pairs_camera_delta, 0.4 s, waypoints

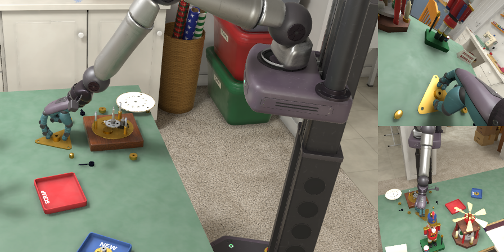R -394 27 1663, -11 84 54, -97 -21 11, 32, tips 14 23 124, 24 70 126, 6 71 125, -10 40 63, -21 39 56. Base. Camera 977, 11 -84 -54

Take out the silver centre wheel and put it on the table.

position x=+43 y=-51 z=-17 rotation rx=-1.3 ry=+12.1 rz=+7.4 grip=-15 thumb thumb_x=+1 thumb_y=+13 thumb_z=-2 index index_x=-1 index_y=-9 index_z=-2 middle middle_x=+0 middle_y=-9 middle_z=-2 ring ring_x=+0 ring_y=+0 ring_z=+2 little little_x=+0 little_y=+0 little_z=+3
